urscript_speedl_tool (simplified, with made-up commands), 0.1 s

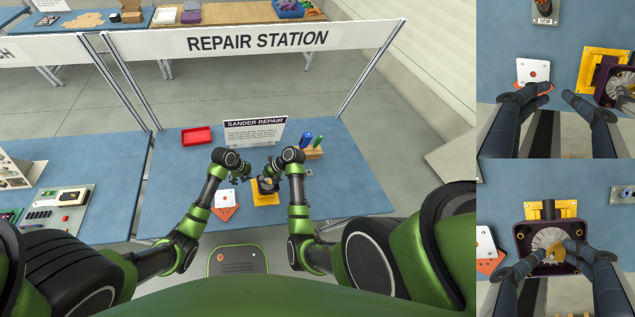R 161 805 360, 3 100 0, 99 -3 15, 26, tips 0 -23 145, 12 20 147, -12 20 147. L 7 762 345, -5 100 0, 99 5 10, 17, tips 0 18 145, 12 -17 147, -12 -17 147. Base. Head -4 58. Camera 944, 0 85 53, 100 0 0

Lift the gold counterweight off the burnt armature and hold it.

right: speedl(in_tool([0.000, 0.000, 0.000, 0.00, 0.00, 0.00]), a=5)
right: rq_move(236)
right: set_thumb([0.000, 0.019, -0.012])
right: set_index([0.000, -0.013, -0.016])
right: set_middle([0.000, -0.020, -0.008])
left: speedl(in_tool([0.000, 0.000, 0.000, 0.00, 0.00, 0.00]), a=5)
left: rq_move(220)
left: set_thumb([0.000, 0.000, 0.000])
left: set_index([0.000, 0.000, 0.000])
left: set_middle([0.000, 0.000, 0.000])
set_base([0.000, 0.000, 0.00])
set_head([0.00, 0.00])
